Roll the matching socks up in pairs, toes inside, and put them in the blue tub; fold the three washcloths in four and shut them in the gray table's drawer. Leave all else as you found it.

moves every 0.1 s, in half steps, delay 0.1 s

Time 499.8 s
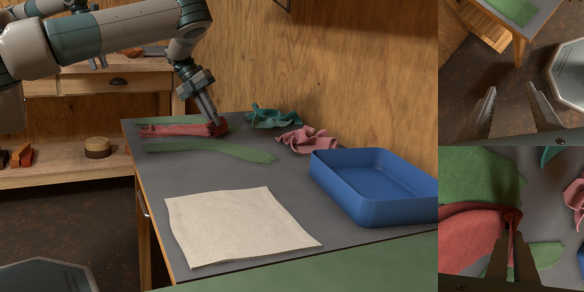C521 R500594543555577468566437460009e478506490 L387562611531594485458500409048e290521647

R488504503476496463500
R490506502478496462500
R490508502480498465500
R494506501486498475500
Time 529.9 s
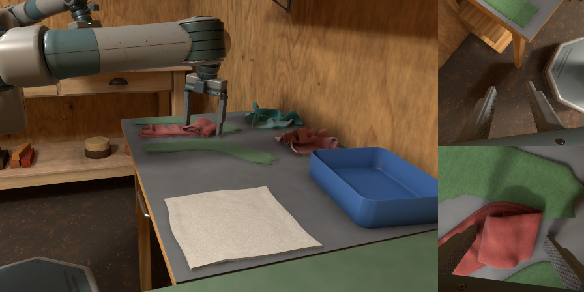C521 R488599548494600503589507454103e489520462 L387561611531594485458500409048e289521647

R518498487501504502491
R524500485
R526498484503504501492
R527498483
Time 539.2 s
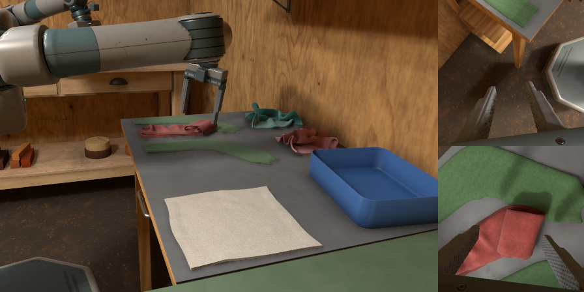C521 R484589552484598507590518459105e489518462 L387561611531594485458500409048e289521647

R505526496497506495495
R506538495497508493500e499506507
R506538495497508493500
R506534495497508493500
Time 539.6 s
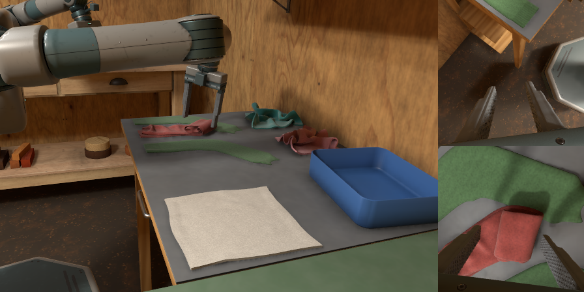C521 R485595552488599506589514456100e489518463 L387562611531594485458500409048e289521647

R506528495497508493491
R506520495
R505512496499504498491
R503504497503502501500
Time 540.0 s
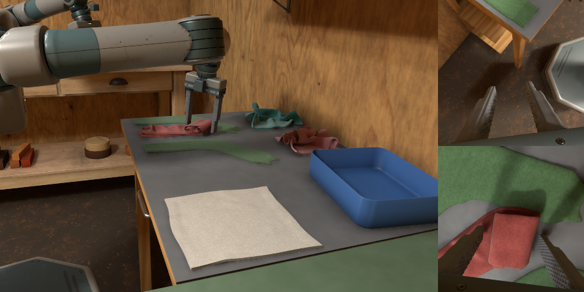C521 R486599551491599505587510453082e489519463 L387561611531594485458500409048e289521647

R503500497503502503492
R503500497503500503500
R503500497503500505492
R503500497503498505500
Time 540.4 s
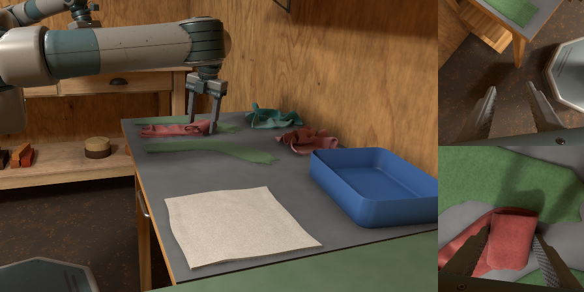C521 R487599551489599506587513452066e489520462 L387561611531594485458500409048e289521647

R503498497503498505490
R502498495503498505490
R502498495504498505493
hold
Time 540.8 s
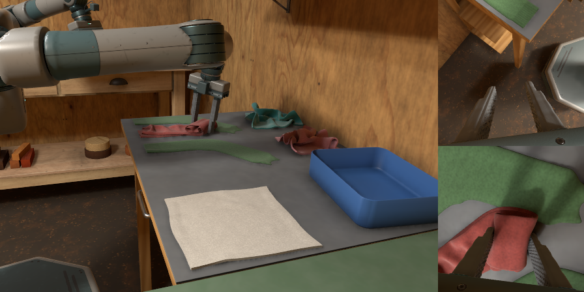C521 R487599551486599507587516453049e490521461 L387561611531594485458500409048e289521647

R503498497504498505490
R501498497503498505490
R502500495503498505493
R502500495503500505500
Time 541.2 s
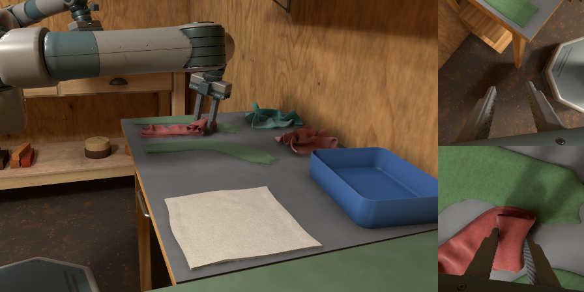C521 R488599550483598509587519455032e490523460 L387561611531594485458500409048e289521647

R502500495503500505490
R500498496503500505490
R500498496503498505500
R500498496
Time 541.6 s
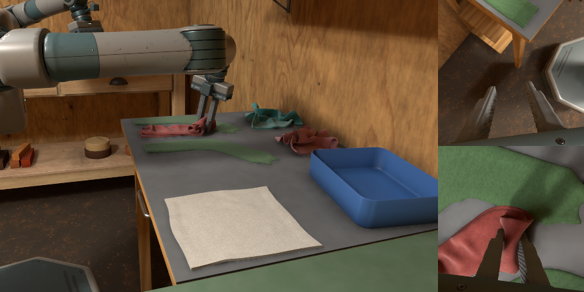C521 R488599550480597510586523455022e490524459 L387561611531594485458500409048e289521647

hold
hold
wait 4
R497496499499490494500
R495492498496482486500
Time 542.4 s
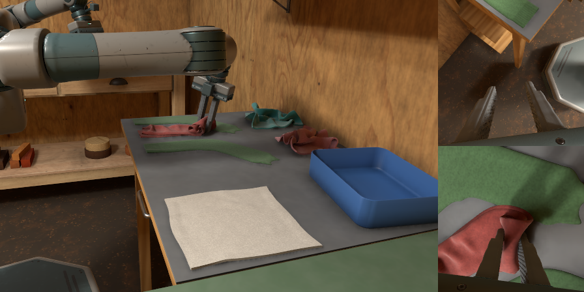C521 R488599550479597510587523456022e490524459 L387561611531594485458500409048e289521647

R491490500494474483500
R491488500493472481500
R491492500493470481500
R493492499494470478500
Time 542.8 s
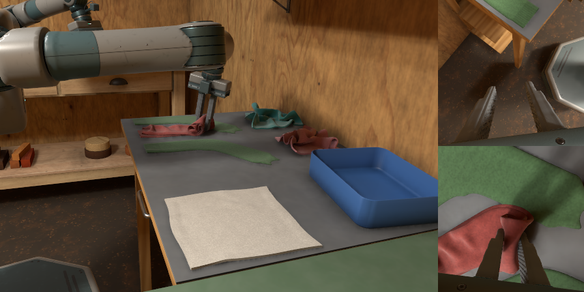C521 R487598550487599505594514468022e489521462 L387562611531594485458500409048e289521647

R492494497496472478500
R492496497497474475500
R491498495497474475500
R492496497499474474500
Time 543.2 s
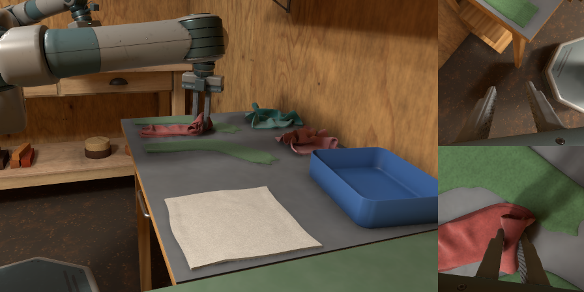C521 R486597550500600502599501483022e489517465 L387561611531594485458500409048e289521647

R492496497499474474500
R492496497502474475500
R492496497502476475500
R490494498502476475500
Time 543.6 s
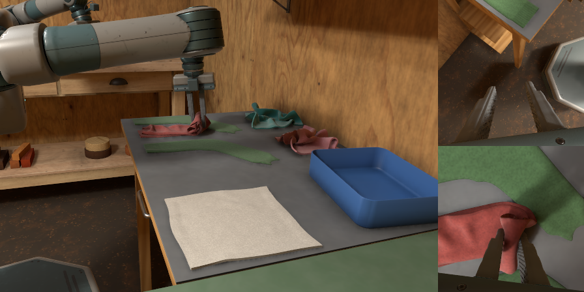C521 R485597550514599502599486498022e488514465 L387561611531594485458500409048e289521647

R490496498499476474500
R490496498499474474500
R490496498499474474500
R488494497500476476500e492478512
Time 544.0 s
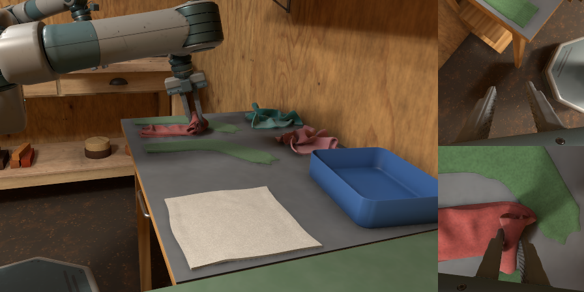C521 R483597550528596505595472511022e487511467 L387561611531594485458500409048e289521647

R490496498501482482500e494484511
R495496498
hold
hold
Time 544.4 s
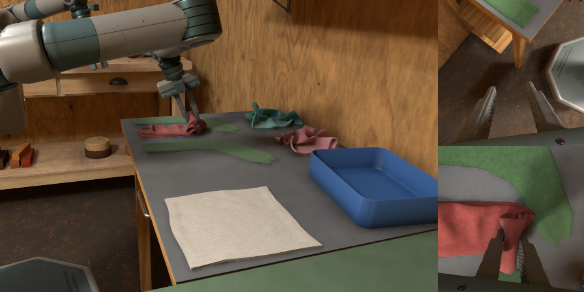C521 R482596550536593508591463520022e486509468 L387561611531594485458500409048e289521647

hold
hold
R491500495497498512513
R484500494493496523524
R480500494491494533500
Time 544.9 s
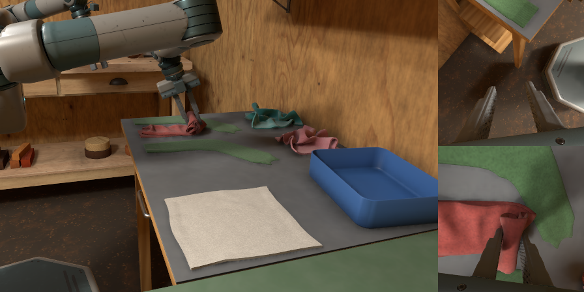C521 R481596550532595507592468522046e487509467 L387561611531594485458500409048e289521647

R479498492493494536511
R477498493493494536500
R479498492493496536511
R480498494492496535500
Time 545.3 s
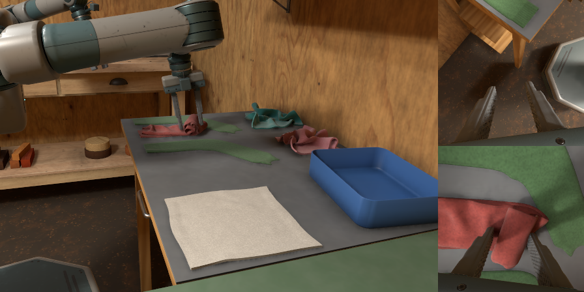C521 R478596549512599503596488526068e488512465 L387561611531594485458500409048e289521647

R480498496491498533511
R480496496491498533500
R480496496491498533509
R483494497491498533500
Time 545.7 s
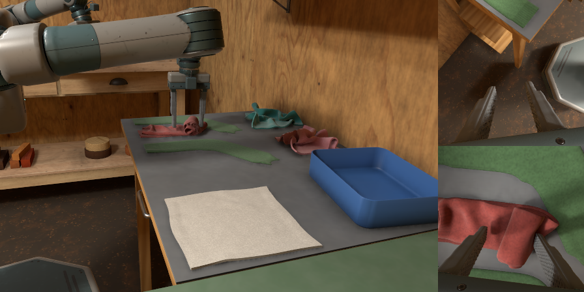C521 R475596549493600498596507527088e488516466 L387561611531594485458500409048e289521647

R483494497489498534500
R488492499490498535500
R489488501491496537500
R494486501491496537500
